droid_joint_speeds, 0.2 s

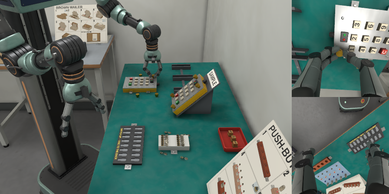R joints 14 -7 100 -7 -114 -91, 476 -203 202, 0 0 -100, 0 100 0, 126, tips 0 -75 146, 12 74 147, -12 74 147. L joints -21 34 100 32 -77 43, 306 402 52, 0 0 -100, -80 -60 0, 7, tips 0 13 145, 12 -10 146, -12 -12 146. Torso joints 889. Base. Camera 1031 -570 679, -53 66 -54, 79 61 -4

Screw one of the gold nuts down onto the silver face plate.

[0.00, 0.00, 0.00, 0.00, 0.00, 0.00, 0.00, 0.000, 0.000, 0.000, 0.000, 0.000, 0.000, 0.000, 0.000, 0.000, 0.00, 0.01, -0.01, 0.02, 0.01, -2.12, 1.00, 0.000, 0.000, 0.000, 0.000, 0.000, 0.000, 0.000, 0.000, 0.000, 0.000, 0.000, 0.000, 0.00]
